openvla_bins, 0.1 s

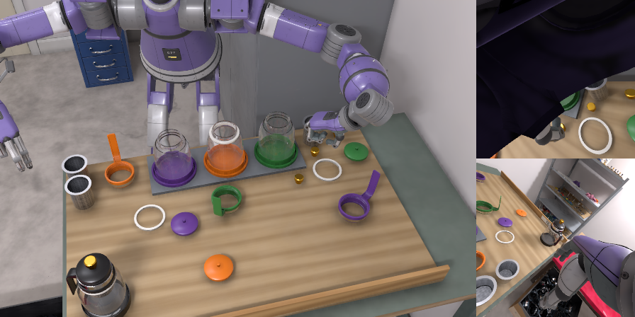R -520 -15 1195, 1 67 74, 55 61 -57, 85, tips 16 -3 124, 24 97 126, 6 97 125, -10 40 66. L 224 -42 1357, -4 66 75, 86 41 -31, 10, tips 17 -29 106, 18 -64 108, 7 -43 74, -10 -40 66. Base. Camera 1125, 0 -67 -74

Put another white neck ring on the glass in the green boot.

128 128 128 128 128 128 227 128 128 128 128 128 128 128 128 128 128 128 128 141 137 136 128 133 133 26 128 128 128 128 128 128 128 128 128 128 128 128 128 128 128
